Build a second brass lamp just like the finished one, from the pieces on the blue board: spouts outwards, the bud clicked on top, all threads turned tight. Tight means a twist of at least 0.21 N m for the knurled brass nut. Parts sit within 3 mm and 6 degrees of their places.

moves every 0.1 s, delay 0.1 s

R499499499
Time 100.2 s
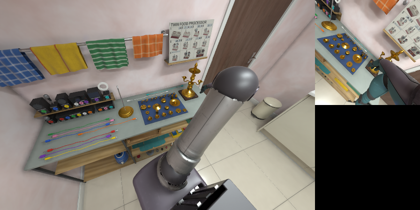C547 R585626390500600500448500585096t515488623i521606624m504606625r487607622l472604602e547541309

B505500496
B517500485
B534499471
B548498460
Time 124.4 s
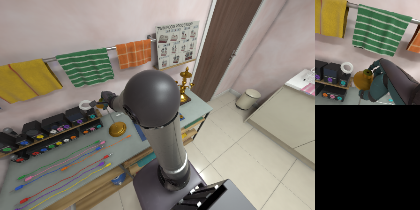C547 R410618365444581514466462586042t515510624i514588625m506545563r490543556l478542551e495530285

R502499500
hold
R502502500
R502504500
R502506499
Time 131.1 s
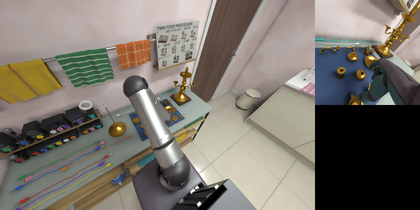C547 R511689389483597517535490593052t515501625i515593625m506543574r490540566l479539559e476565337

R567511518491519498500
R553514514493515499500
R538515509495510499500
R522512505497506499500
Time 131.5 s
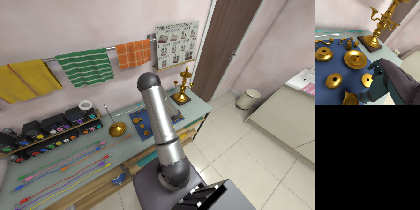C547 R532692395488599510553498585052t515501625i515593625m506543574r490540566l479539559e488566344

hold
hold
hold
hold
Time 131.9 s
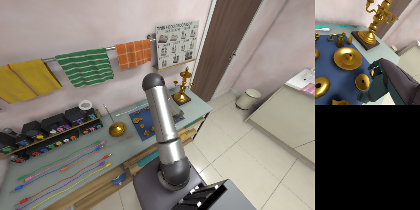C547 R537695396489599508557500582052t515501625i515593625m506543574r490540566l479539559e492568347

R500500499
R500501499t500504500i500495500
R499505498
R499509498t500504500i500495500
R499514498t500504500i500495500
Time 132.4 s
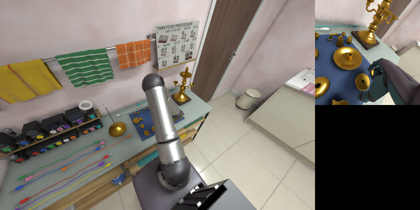C547 R537696396489599508557500582047t515504625i515589625m506543574r490540566l479539559e491569347

R499516498t500515500i501485500m500500498r500500498l500501498
R500512498t500504500i500495500m500501500r500499500l500501500e493514506
Rt500498500i500504500r500500501l500500501
Rt500493500i500508500m500500501r500500501
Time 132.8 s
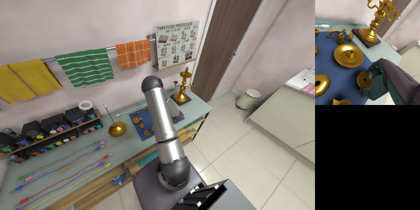C547 R537700396489599508557499582035t515512625i515582625m506544574r490540565l479540558e490573349

R500501499i500507500
Rt500496500i500502500
hold
Rt500503500i500496500
Ri500496500
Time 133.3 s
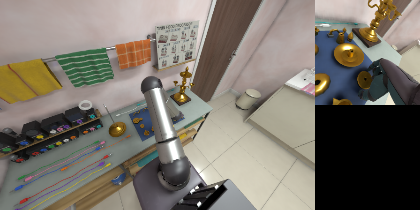C547 R537701396489599508557500582043t515508625i515588626m506543574r490540566l479539560e489574349

Ri500496500
Ri500495500
Rt500503500
Ri499500500
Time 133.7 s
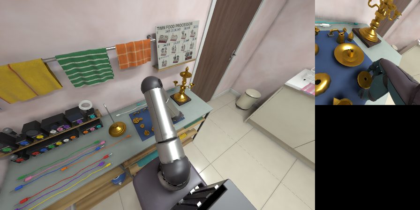C547 R537701396489599508557500582039t515509625i515582626m506543574r490540566l479539560e489574350

Rt500501500i500498500
R500500500501500500500t500506500i500494500m500500498r500500498l500500498
Rt500510499i501489499m500500497r500500497l501500497
Rm500500497r500500497
Rt501512499i501491499m500500497r500500497l501501497
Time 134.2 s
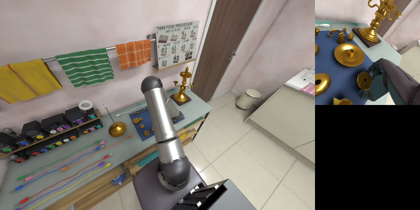C547 R537701396489599508557500582036t515510625i515578626m506544573r490540564l479539558e489574350

Rt501513499i501491499m500500497r500500497
Rm500500497r500500497l500500498
Rm500500497r500500497l500500498
Rm500500497l500500498
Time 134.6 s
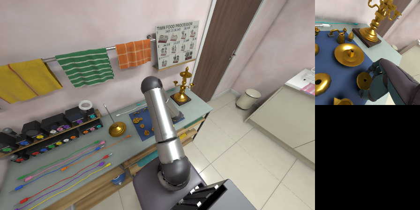C547 R537701396489599508557500582034t515511624i516577625m506544569r490540561l479540555e489574350

Rm500500497r500501497l500501498
hold
Rm500500497l500501498
R501500499i500491499m500501498r499501499
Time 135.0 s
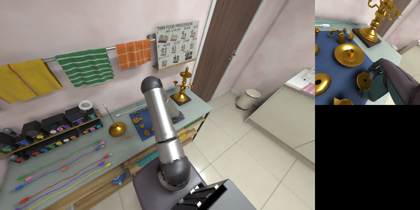C547 R537701396489599508557500582034t515511624i516577625m506544565r490541558l479540553e489574350

R501499499
R501494499
R500487499m500501499r500501499l500501499
R496474499500499500500
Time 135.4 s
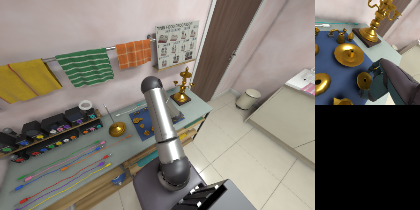C547 R537701396489599508557500582034t515512624i515578625m506545563r490541557l478541551e489574349

R489463497500497500500
R474456494500493500500
R459455491500488500500
R447456489500485500500
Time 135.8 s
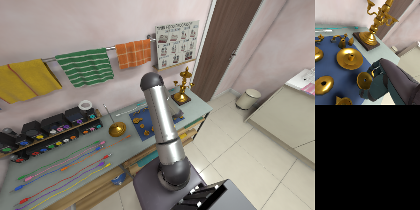C547 R532690395489599508554499584035t515512624i515578625m506545562r490542556l478542550e489561340

R441458488500483500500
R439459487500482500500
R438459487499481500500
R438460486499481500500
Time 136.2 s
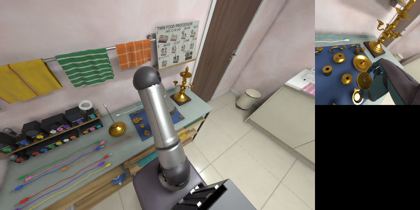C547 R517679392488599506541499591035t515512624i515578625m506545562r490542556l478542550e487551330

R437460487499481501500
R437460486500482501500
R437459487500482501500
R437459487500482500500
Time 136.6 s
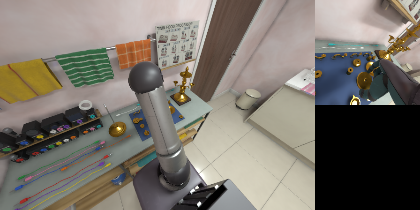C547 R498666388487599503522500598035t515512624i515578625m506545562r490542556l478542550e489541315

R437459487499482500500
R438460487500481500500
R438459487500481500500
R438459487500482500500
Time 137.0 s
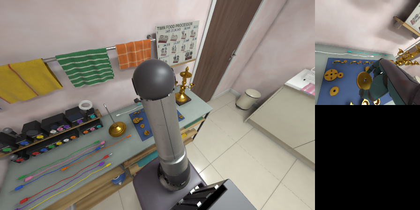C547 R478654384487599500503500600035t515512624i515578625m506545562r490542556l478542550e496534303

R438459487500482500500e529492488
R437459486499482501500e524495493
R438459487499481501500e518497497
R437459486499481501500e511498499
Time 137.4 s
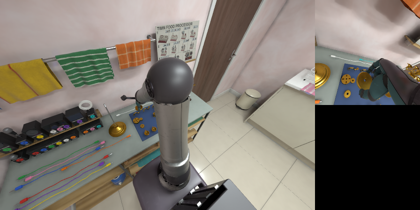C547 R459642380488599498484500599035t515512624i515578625m506545562r490542556l478542550e504531298

R437459486500481500500e506500502
R436459486500482500500
R437459486500482500500
R439461487499482501500t500511499i502490499r500501500
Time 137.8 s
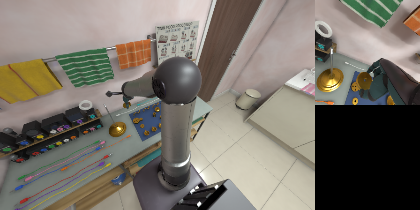C547 R440630376489599495465501594035t515512624i515578625m506545562r490542556l478542550e507531298

R443464487499483501500
R453473490500486501500
R465483492500490501500
R480492495500494500500
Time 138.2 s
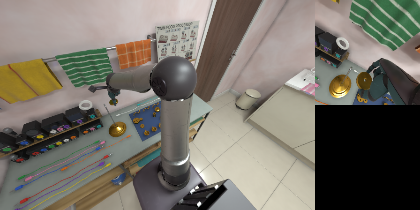C547 R422619372490599492448501586035t515512624i516578626m506545562r490543556l478542550e505532301

hold
R497498498
R500499499
R501499499500500501500
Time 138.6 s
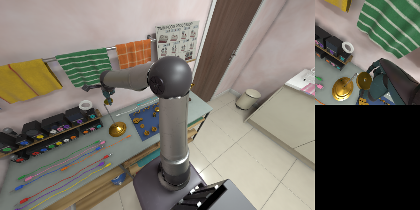C547 R416617371490599492444502583035t515512624i516578626m506545562r490543556l478542550e504533303

hold
hold
R494499499
R487499497
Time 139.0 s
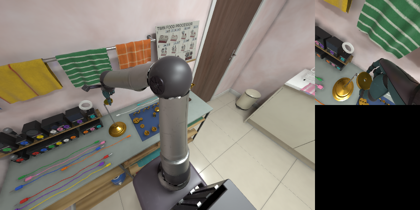C547 R416618371490599492444501583035t515512624i516578626m506545562r490543556l478542550e504533303

R480500496
R478501495
R482503496
R489506497
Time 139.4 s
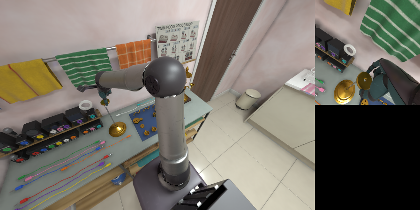C547 R410618370490599491444501583035t515512624i516578626m506545562r490543556l478542550e501533305

R495505498
Rt502511499i500490498
hold
hold
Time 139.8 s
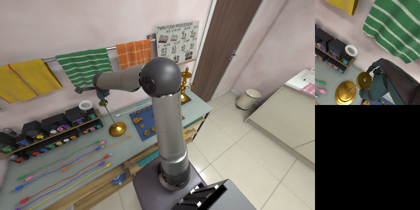C547 R408620369490599491444501583035t515512624i515578625m506545562r490543556l478542550e499534306

hold
R502499500
R502500500
R502502500
R502504500
R502506500
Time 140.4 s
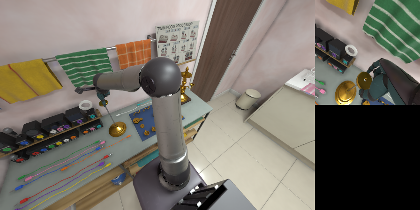C547 R408620369490599492444501583035t516512624i515578625m506545562r490543556l478542550e499534306

R501506500
hold
R501502499
hold
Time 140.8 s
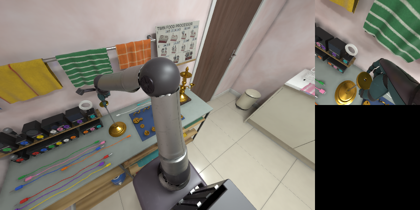C547 R408622370490599491444501583035t516512624i515578625m506545562r490543556l478542550e498535307

hold
Rt499511499
hold
R502500500
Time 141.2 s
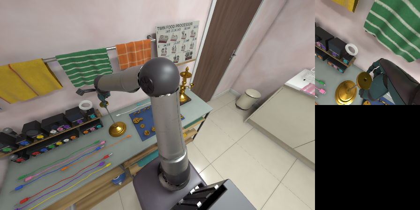C547 R408622369490599492444501583034t515512624i515578625m506545562r490543556l478542550e498535307

R503509500498500503500
R503521500496500506500
R504537501494500510500
R504548502492500512500
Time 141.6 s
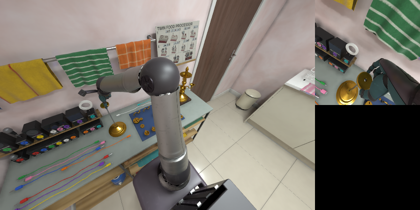C547 R408626369486598489444501583034t514512624i515578625m506545562r490543556l478542550e498535308

R504557501493500510500
R503561501
R502564500
R502565499
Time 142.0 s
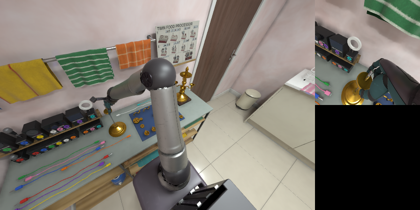C547 R408643370477596482444502583034t515512624i515578625m506545562r490543556l478542550e498540317

R502565499
R502565499
R502565500
R502564500
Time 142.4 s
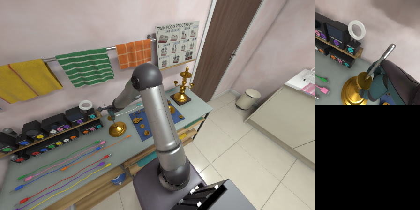C547 R408663370477596482444502583034t515512624i515578625m506545562r490543556l478542550e488547324

R502559500
R502552499
R502539499t502511499i501490499
R502528499
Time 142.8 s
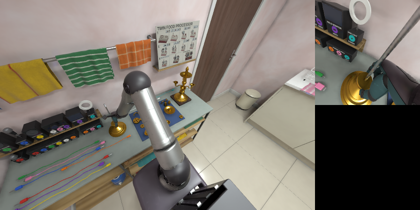C547 R408681370477596482444502583034t515512624i515578625m506545562r490543556l478542550e478557330

hold
R501507500
R501502500
hold
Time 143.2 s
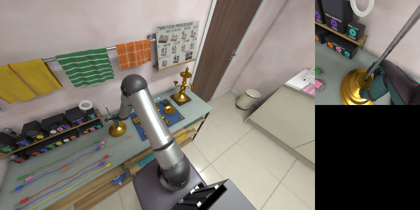C547 R409687369477596482444502583034t516512624i515578625m506545562r490543556l478542550e475561332

hold
Rt500508499i501492499
Rt500503500i500497500
Rt500499500i500501500
Rt500497500i500503500
Rt500495500i500505500
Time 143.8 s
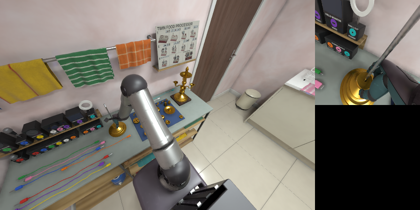C547 R408687370477596482444502583036t516511624i515579625m506545562r490543556l478542550e474561333

Rt500493500i500509500m500499505r500498503l500498504
Rt500497500i500507500m500498507r500498506l500499503
Ri500504500m500499508r500499504l501498506
Rm500500506r500500502l500499502
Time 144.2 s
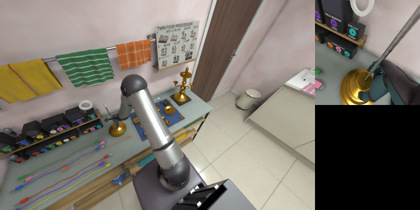C547 R408687370477596482444502583045t515505624i515587625m506544567r490541559l478541553e474561333

Rm500500505r500500502l500500502
Rl500500502
Rr500500502
Rr500500502
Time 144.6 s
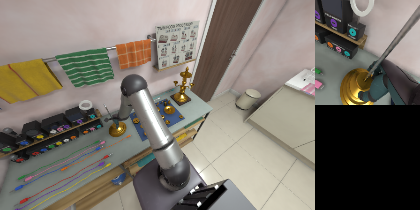C547 R408687370477596482444502583045t516506624i515588625m506543574r490541562l478540557e474561333

Rr500500502l500500502
Rr500500502
R502499500l501500501
R508494504r500499501
R517488509r500499501l501499501
R530484518500502500500t499500500
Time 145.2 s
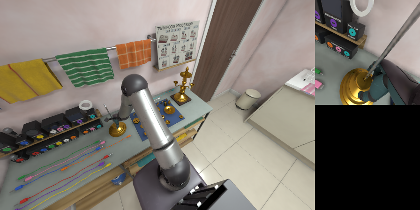C547 R409687370477596482444502583045t516506624i515588625m506543574r490541565l479540559e475561333

R543484525500505500500
R555489531500510500500
R563495535500514501500e531492507
R567500536500517501500e525494505
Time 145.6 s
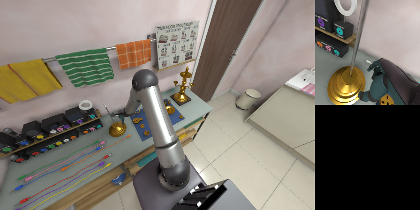C547 R424682379475596484451501587045t515506624i515588625m506543574r490540566l479539560e487557336

R569502537501519500500e522496505
R570502536501520500500e522498506
R570502536501520500500e522499506
R570503536500521500500
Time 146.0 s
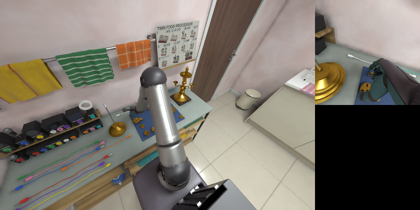C547 R442683390473596490467501594045t515506624i515588625m506543574r490540566l479539560e493556337

R570503537500521500500
R569503537500521500500
R570503537501520500500
R569503536501520500500
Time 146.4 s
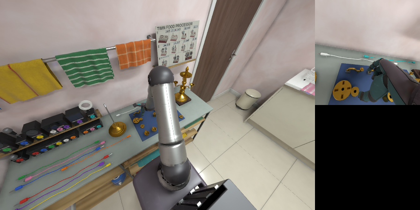C547 R463684402471596496488501599045t515506624i515588625m506543574r490540566l479539560e500557340

R569502536501520500500
R567503536500520500500
R564505533500519500500
R552510527500515499500
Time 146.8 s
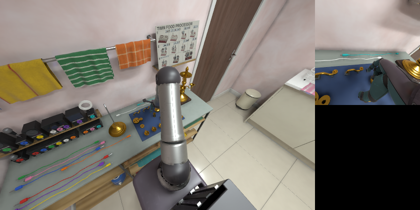C547 R483685413470595502509500600045t515506624i515588625m506543574r490540566l479539560e507559343

R537513519501511499500
R521511510
hold
R504502501
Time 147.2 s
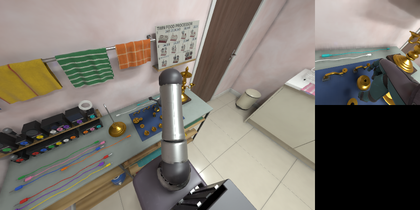C547 R494689420471596506521500598045t515506624i515588625m506544574r490540566l479539560e510563346

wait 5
R500499499
R499499499
hold
hold
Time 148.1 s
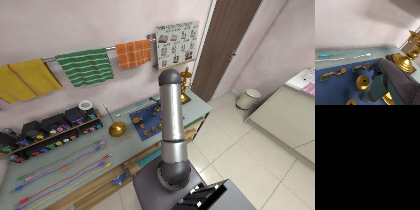C547 R495689420472596506521500598045t515506624i515588625m506544574r490540566l479539560e509563347

R500499499
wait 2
R501506499
R501514499
R501522499
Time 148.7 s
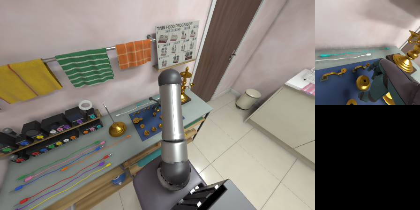C547 R495690420472596506521500598045t515506624i515588625m506544574r490540566l479539560e509563347

R500524499
R500523499
R500518499
R500511499
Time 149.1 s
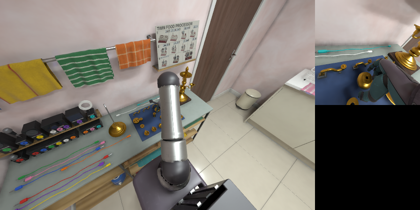C547 R495697420472596506521500598045t515506624i515588625m506544574r490540566l479539560e508569350

hold
R501502499
hold
Rm500500501
hold
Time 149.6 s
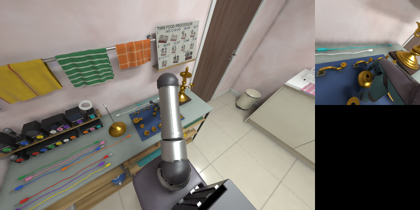C547 R495699420472596506521500598045t515506624i515588625m506543573r490540566l479539560e508571351

R500500499
Rt500505500i500494500
hold
Ri500494500
Rt500504500i500499500
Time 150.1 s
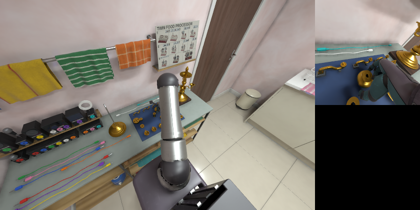C547 R495699420472596506521500598039t515510624i515583625m506543574r490540566l479539560e508571352

Rt500504500
hold
Rt500504500
hold
Rt500504500
Rt501504500i501494500m500500499l500500499
Rt501512498i501485499m500500497r500500497l500500498
Rt502520496i502477497l501500497
